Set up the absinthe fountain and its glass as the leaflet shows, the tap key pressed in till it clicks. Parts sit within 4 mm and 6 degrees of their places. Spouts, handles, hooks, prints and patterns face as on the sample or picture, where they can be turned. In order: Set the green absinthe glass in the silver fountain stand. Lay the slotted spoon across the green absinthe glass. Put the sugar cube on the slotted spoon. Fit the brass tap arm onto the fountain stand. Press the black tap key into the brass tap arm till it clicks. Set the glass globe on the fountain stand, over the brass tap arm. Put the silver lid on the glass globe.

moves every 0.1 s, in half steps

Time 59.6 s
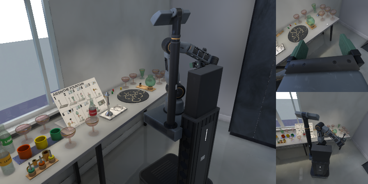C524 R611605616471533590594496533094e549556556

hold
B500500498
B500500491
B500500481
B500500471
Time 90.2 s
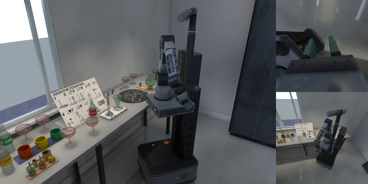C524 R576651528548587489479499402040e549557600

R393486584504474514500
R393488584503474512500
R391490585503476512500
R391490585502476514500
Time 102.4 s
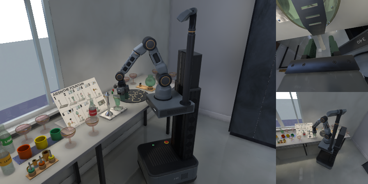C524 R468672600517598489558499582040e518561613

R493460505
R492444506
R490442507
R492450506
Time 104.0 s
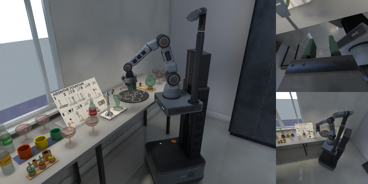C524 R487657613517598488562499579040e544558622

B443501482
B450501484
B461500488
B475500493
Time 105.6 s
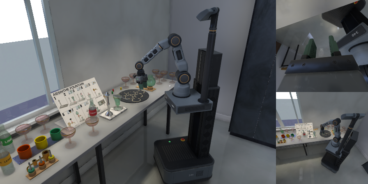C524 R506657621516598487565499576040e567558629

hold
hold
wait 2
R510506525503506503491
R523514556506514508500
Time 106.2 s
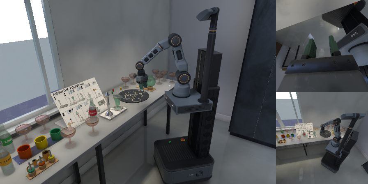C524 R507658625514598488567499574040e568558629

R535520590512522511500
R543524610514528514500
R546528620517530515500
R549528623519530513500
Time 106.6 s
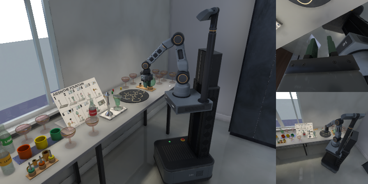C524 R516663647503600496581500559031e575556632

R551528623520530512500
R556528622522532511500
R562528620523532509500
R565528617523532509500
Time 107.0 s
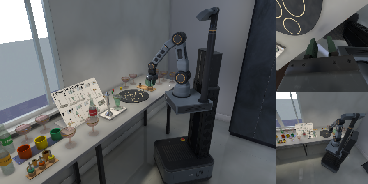C524 R528669672496599510592500540031e578556636

R568528615522532508500
R574528613523534507500
R577526607525532505500
R578524599524530504500
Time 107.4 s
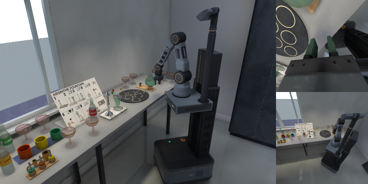C524 R544675695495596527598500518031e578557642

R571520584521528501500
R561516569518524500500
R554512557516520500500
R549512550513516500500
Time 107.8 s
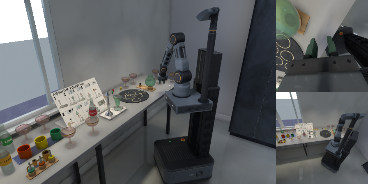C524 R557679708499593537600500502031e577559650

R546510547513516500500
R548510546514516499500
R556512553514518499500
R564516559517522499500
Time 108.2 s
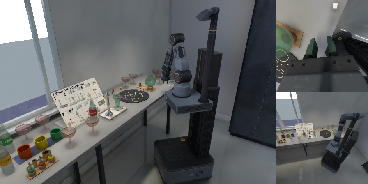C524 R568682718505589545599500490031e578561657

R572518566519524498500
R573518567519524498500
R560514552515520496500
R542510536510514497500
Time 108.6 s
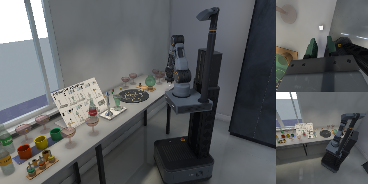C524 R581685730514583553597500474031e581565668

R520504518
hold
hold
hold
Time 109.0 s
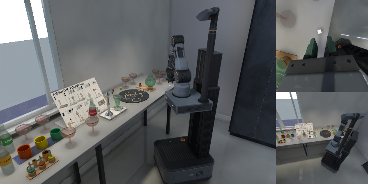C524 R583686731515583554596500473031e582567670

R499514514
R498528530
R498540538
R499540537502498499500
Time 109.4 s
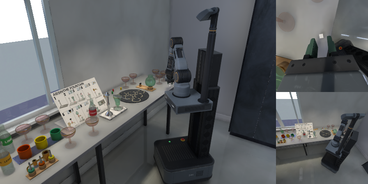C524 R583692737515583554596500473031e581571676

R501536533
R501532527
R504526520
R504522515
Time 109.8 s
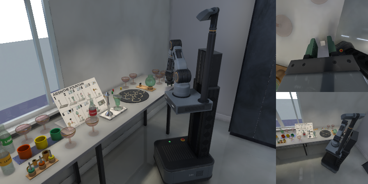C524 R583698742515582555596500474031e580577683

R504516512
R502512509
R499506506
hold
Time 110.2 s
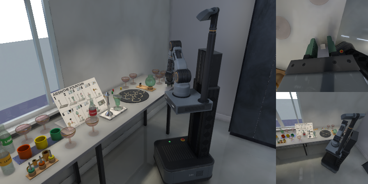C524 R584701744515582555596500474031e580580686

hold
R502500499500500500497
R502500499500500500496
hold
hold
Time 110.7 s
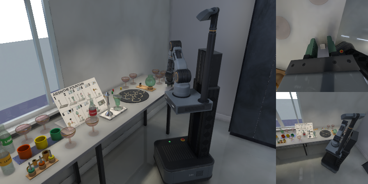C524 R584701744515582555596500474028e580580686

hold
R500500500500500500497
hold
R500500500500500500497
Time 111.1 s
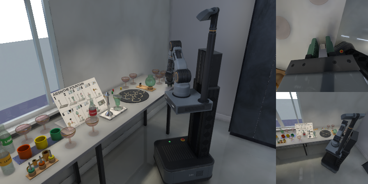C524 R584701744515582555596500474024e580580686

hold
R499500498500500500497
hold
R500500500500500500497
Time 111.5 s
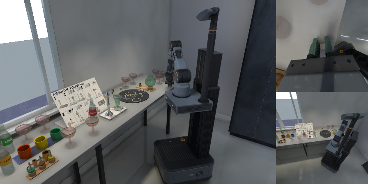C524 R584701744515582555596500474018e580580686

hold
R500500500500500500497
hold
hold
R500500500500500500496
R500500500500500500509
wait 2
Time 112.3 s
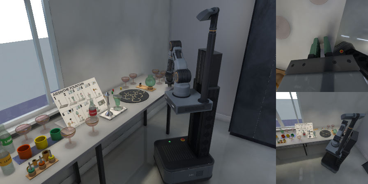C524 R584701744515582555596500474014e580580686

hold
hold
hold
hold
R500478500
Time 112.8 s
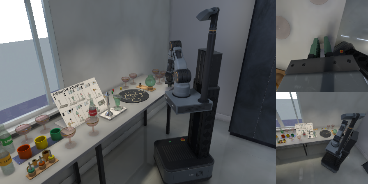C524 R584700744515582555596500474014e580580686

R497454497
R483432483500496500500
R466422468500492500500
R447420448500486500500
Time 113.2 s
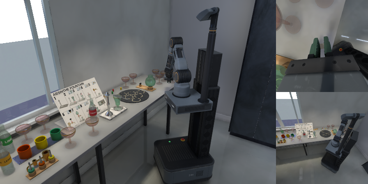C524 R579686739513582556597500477014e580571675

R433422433500482500500
R426424429500480500500
R426426429498480501500
R429432432497482500500
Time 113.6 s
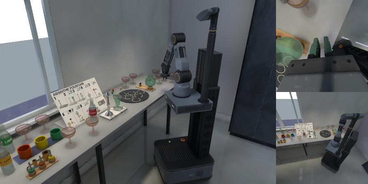C524 R564670725505582557600500491014e580560654

R429436432497482500500
R424440425498480501500
R419444419498478501500
R415452415500476500500
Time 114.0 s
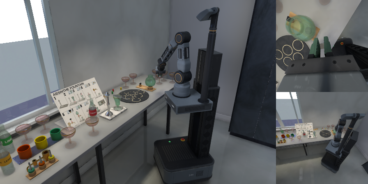C524 R548657709497582557600500506014e585555635

R411460416499476498500
R408470412497476500500
R405480409498476501500
R405490409498474501500
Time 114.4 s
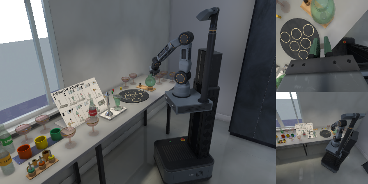C524 R529651691487582556597500523014e590555629

R405498409498474501500
R403506409499474498500
R404510408500476500500
R404512408498476501500
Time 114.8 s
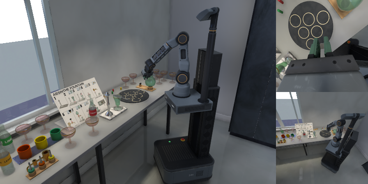C524 R509652672478582553592499540014e584555630

R404512408498474501500
R404512408500474500500
R403512406500474500500
R403510406498474501500
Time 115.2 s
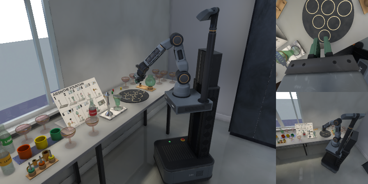C524 R490655652469582548583499556014e571557629

R403510406498476501500
R403512406500476500500
R403512406500474500500
R403512406498474501500
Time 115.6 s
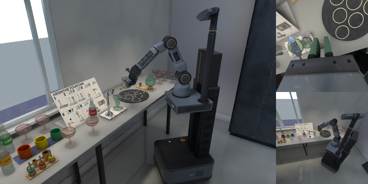C524 R470657633461582541572499570014e557562624

R407510408498474501500
R412510414500476500500
R422510424500480500500
R442508444498486501500
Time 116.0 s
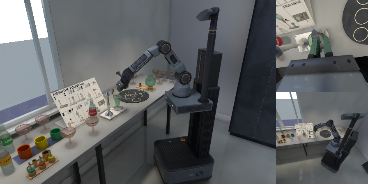C524 R453659616455583534560499580014e545569617

R461506465498490501500
R479502484
hold
hold
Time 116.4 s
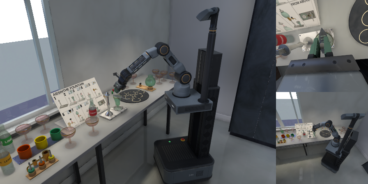C524 R449659613454583533558500582014e542572616

hold
hold
R497514503501498502500
R494524508
R494528508
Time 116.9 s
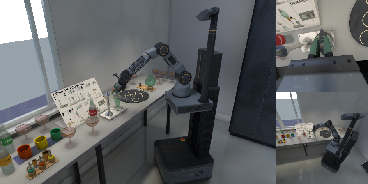C524 R449662613453582533557500582014e541573615

R495524507
R497518503
R498514501
hold
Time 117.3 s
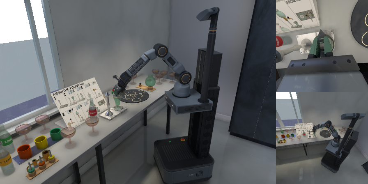C524 R448666614453582533557500582014e539575615

hold
hold
R500500500500500500517
hold
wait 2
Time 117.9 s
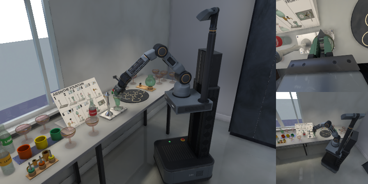C524 R448666614453582533557500582018e539575615

hold
hold
hold
hold
R511484494
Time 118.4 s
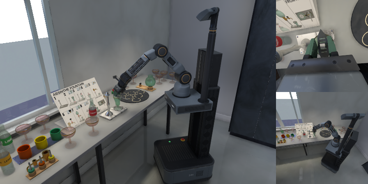C524 R448666614453582533557500582031e539575615

R520466486
R528452480
R528450480
R523460484
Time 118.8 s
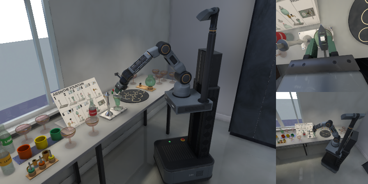C524 R453657611453582533557500582031e545570615

R518472490
R509486495
hold
hold
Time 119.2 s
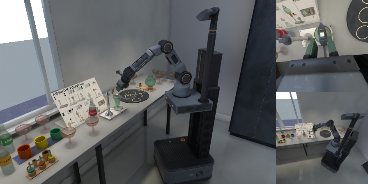C524 R455654609453582533557500582031e548568615

hold
hold
B500500505
B500500514
B500500526
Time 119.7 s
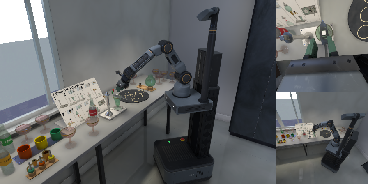C524 R456654606452582531555500583031e548568614

R500500497 B500500538
B500500547
R500500497 B500500555
B500500562
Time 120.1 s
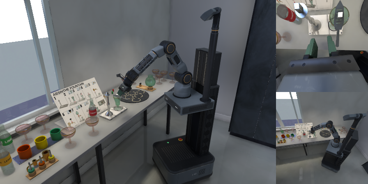C524 R461654585448582525543500590031e551568607

R502500499500498500500 B500500569
B500500575
B500500580
B500500583
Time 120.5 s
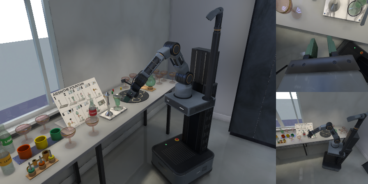C524 R475654555444582512521500598031e558568597

B500500584
B501500584
B501500582
R500500498 B500500579
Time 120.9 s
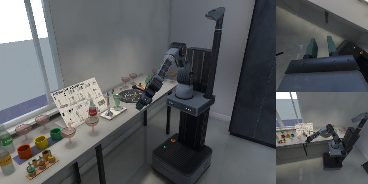C524 R497654526443582499497500600031e567568586

B500500575
B500500569
B500500563
R498500502 B500500555
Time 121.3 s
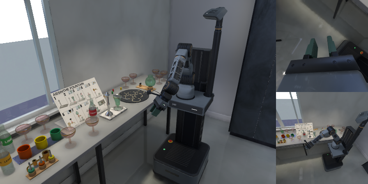C524 R520654507444582487478500598031e577568580

B500500545
B500500535
R498500502 B500500525
B500500515
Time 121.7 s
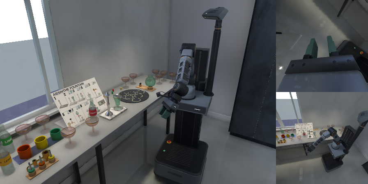C524 R532654500446582482469500595031e583568577

R498500501 B502500504
R498500501500502500500 B506500495
B514500487
B523499480
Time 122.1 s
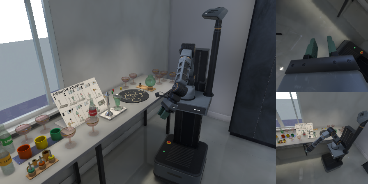C524 R528653498445582484471500596031e582568575

B531499473
B538499468
B546498463
R498500500 B552498456
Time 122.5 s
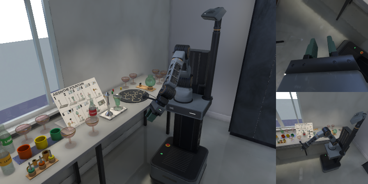C524 R506653492444582489481500598031e569568564

B558497451
B563497448
B567496444
B570496441
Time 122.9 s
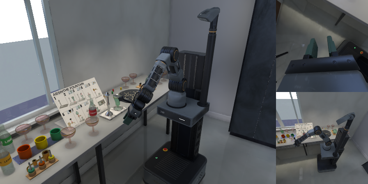C524 R471654486443582498497500600031e546568548

B572496439
B574496439
R498502500 B574496438
B573495438
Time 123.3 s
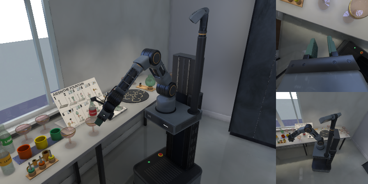C524 R431654486444582509515500599031e516568534

B571496439
B568496443
B564496447
B559497449
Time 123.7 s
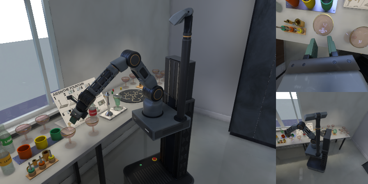C524 R395654494446582518532500595031e486568526

B555497455
B548498461
R502498499 B541498466
B534498472
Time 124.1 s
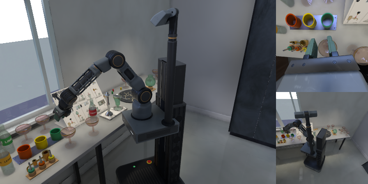C524 R370654501448582524542500591031e463568523

B526499479
B517499488
R503498498 B509499495
hold
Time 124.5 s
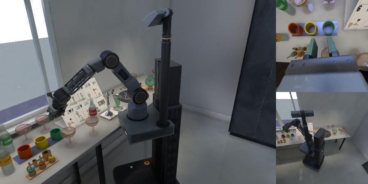C524 R363654503449582526545500589031e454568522

hold
hold
hold
hold
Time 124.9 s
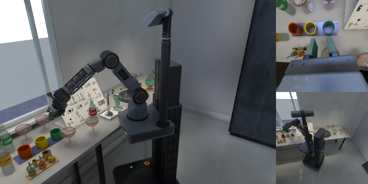C524 R363654504449582526545500589031e454568522

hold
hold
hold
hold
B500500500 E503500
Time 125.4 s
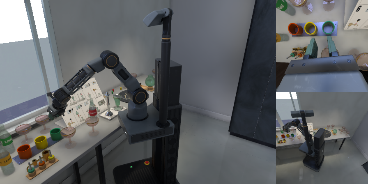C524 R363654504449582526546500589031e454568522

E520500
E546500
E568500
E570500
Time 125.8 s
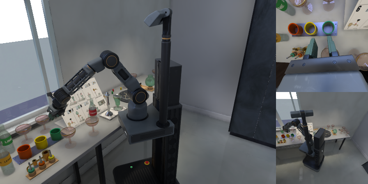C524 R363654504449582526546500589031e454568522

E550500
hold
hold
hold
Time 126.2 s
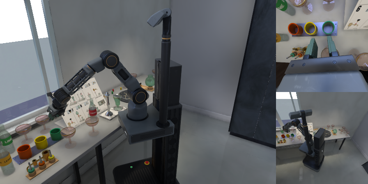C524 R363654504449582526546500589031e454568522

hold
hold
hold
R497514480496504491529
R496528456490510482500
